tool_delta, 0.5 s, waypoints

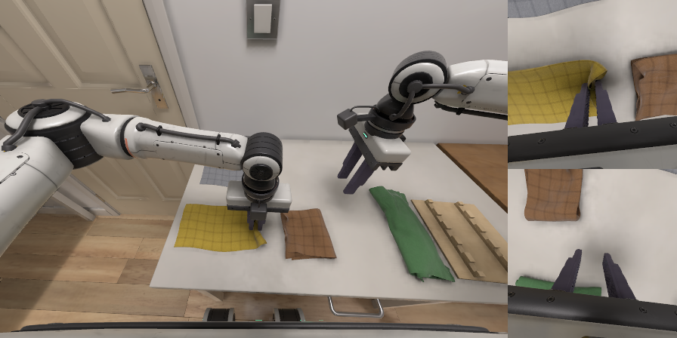R 246 357 275, 0 100 0, 3 0 100, 40. L 5 446 196, -4 100 1, 100 4 -4, 12. Base. Head 0 48. Camera 1260, 0 74 67, 100 0 0

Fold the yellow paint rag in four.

R499500500500500500500 L500496490499499500495 B500500500
